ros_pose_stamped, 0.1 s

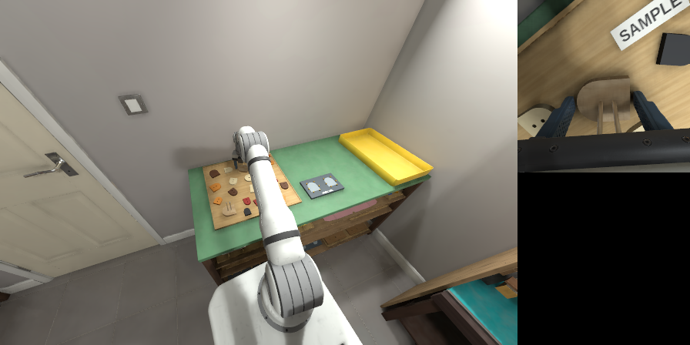R 765 -129 823, 0 0 -100, -55 -83 0, 76. Base. Head -25 45. Camera -2 116 1578, 64 -30 -71, -42 -91 0
pose: {position: {x: 0.7647, y: -0.1295, z: 0.8226}, orientation: {x: 0.958, y: -0.288, z: 0.001, w: 0.000}}
gripper: {position: 0.0760}
base: {forward: 0.0000, left: 0.0000, turn_left: 0.000}
head: {pan: -0.434, tilt: 0.785}

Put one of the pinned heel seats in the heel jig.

pose: {position: {x: 0.7644, y: -0.1293, z: 0.8225}, orientation: {x: 0.958, y: -0.288, z: 0.001, w: 0.000}}
gripper: {position: 0.0590}
base: {forward: 0.0001, left: 0.0000, turn_left: 0.000}
head: {pan: -0.435, tilt: 0.785}
